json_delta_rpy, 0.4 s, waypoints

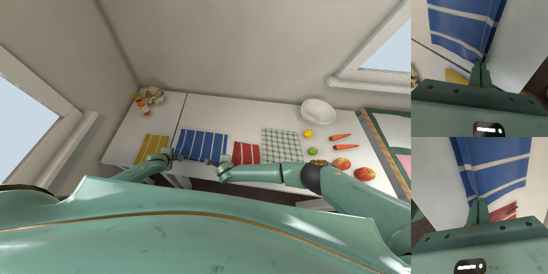R 362 -46 24, 52 3 -85, 85 0 52, 2. L 360 228 24, 52 -5 -85, -85 -1 -52, 2. Base. Head 8 60. Camera 93 9 745, 50 7 -87, 14 -99 0

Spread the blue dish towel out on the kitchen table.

{"right": {"position": {"x": -8.2, "y": -0.3, "z": -0.8}, "rotation": {"roll": -0.1, "pitch": 0.0, "yaw": 0.0}, "grip": 0.15}, "left": {"position": {"x": -6.1, "y": 0.7, "z": 0.1}, "rotation": {"roll": 0.1, "pitch": -0.5, "yaw": 0.0}, "grip": 0.14}}
